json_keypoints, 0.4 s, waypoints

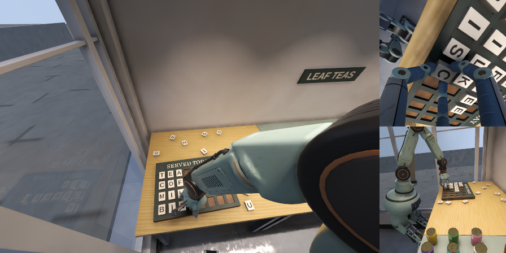R 255 231 46, 4 7 -100, 96 28 6, 30, tips 0 -22 146, 20 11 146, -21 12 146. Base. Camera 63 220 671, 74 9 -66, 12 -99 0
{"arm": {"points": [249.4, 222.8, 166.0, 230.4, 223.9, 44.8, 278.6, 238.1, 47.9], "thumb": [0.0, -22.0, 146.0], "index": [20.3, 11.1, 146.3], "middle": [-20.9, 12.4, 145.9]}, "base": [0.0, 0.0, 0.000]}

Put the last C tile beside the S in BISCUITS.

{"arm": {"points": [248.6, 221.8, 158.9, 236.1, 224.1, 38.3, 270.1, 234.3, 40.2], "thumb": [0.0, -15.3, 142.5], "index": [10.0, 6.0, 142.0], "middle": [-10.3, 7.7, 141.8]}, "base": [-0.4, -0.3, 0.000]}
